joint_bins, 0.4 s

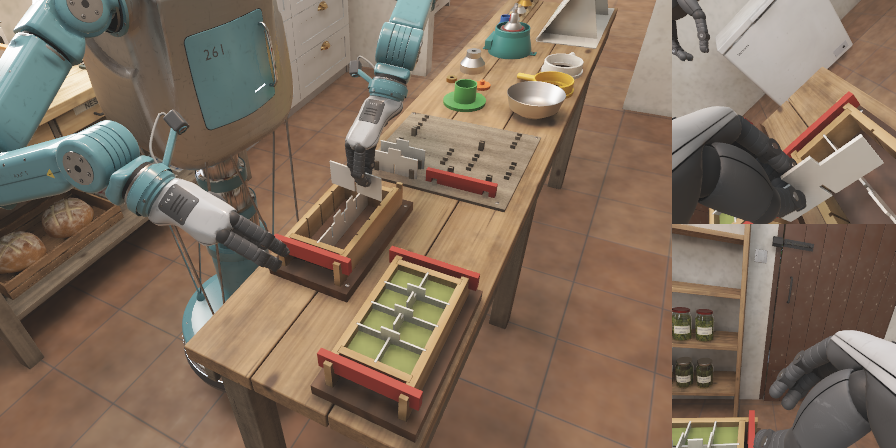R joints 23 59 -9 109 57 -47 50, 558 -341 1059, 37 51 -78, 92 -29 24, 30, tips 15 24 124, 24 70 125, 6 69 125. L joints 88 19 -95 86 95 -46 -18, 479 -37 964, 0 0 -100, -16 99 0, 0, tips 15 -39 125, 24 -52 126, 6 -55 125. Torso joints 343. Base. Camera 939 -640 1479, -51 58 -63, 78 62 -6

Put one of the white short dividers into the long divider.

128 128 128 128 128 128 128 80 128 128 128 128 128 128 128 128 128 123 101 118 113 115 139 146 0 128 128 128 128 128 128 128 128 128 128 128 128 128
